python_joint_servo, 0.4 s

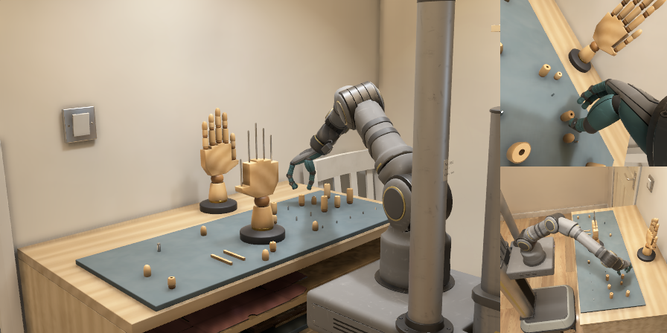R joints 18 46 -27 68 60 61 -84, 573 -230 73, 0 0 -100, 92 38 0, 29, tips 13 18 105, 20 60 105, 6 60 106. Torso joints 512. Base. Camera -518 925 474, 73 -65 -21, -67 -75 -3
arm.servo_j([0.311, 0.804, -0.471, 1.182, 1.040, 1.060, -1.461])
arm.gripper.move(0.029)
arm.move_thumb(0.013, 0.018, 0.105)
arm.move_index(0.020, 0.060, 0.105)
arm.move_middle(0.006, 0.060, 0.106)
torso.move(0.512)
base.move(0.000, 0.000, 0.000)

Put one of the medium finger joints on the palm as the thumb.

arm.servo_j([0.316, 0.816, -0.457, 1.209, 1.056, 1.030, -1.494])
arm.gripper.move(0.026)
arm.move_thumb(0.013, 0.021, 0.105)
arm.move_index(0.020, 0.058, 0.105)
arm.move_middle(0.006, 0.056, 0.106)
